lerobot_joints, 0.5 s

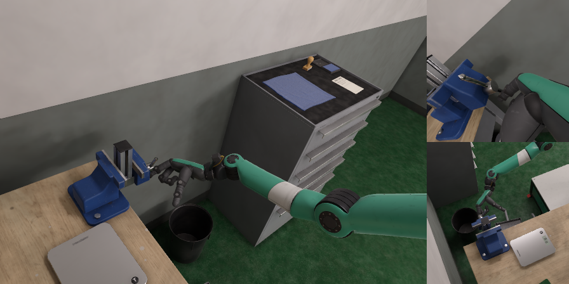R joints -1 36 39 74 -49 -9, 816 239 880, -4 93 -38, 99 -1 -13, 103, tips 24 -38 140, 29 121 156, 8 50 80. Camera 273 660 1691, 49 -59 -64, -64 -74 18
{"j1.pos": -1.4, "j2.pos": 35.9, "j3.pos": 38.6, "j4.pos": 73.9, "j5.pos": -48.6, "j6.pos": -9.2, "grip.pos": 87, "thumb_x.pos": 23.6, "thumb_y.pos": -38.2, "thumb_z.pos": 140.4, "index_x.pos": 29.2, "index_y.pos": 121.1, "index_z.pos": 156.1, "middle_x.pos": 7.7, "middle_y.pos": 50.2, "middle_z.pos": 79.9}

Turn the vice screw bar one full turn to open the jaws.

{"j1.pos": -0.1, "j2.pos": 37.8, "j3.pos": 47.9, "j4.pos": 64.6, "j5.pos": -53.2, "j6.pos": 4.2, "grip.pos": 91, "thumb_x.pos": 23.6, "thumb_y.pos": -38.4, "thumb_z.pos": 140.3, "index_x.pos": 30.0, "index_y.pos": 129.5, "index_z.pos": 153.6, "middle_x.pos": 7.7, "middle_y.pos": 50.2, "middle_z.pos": 79.8}
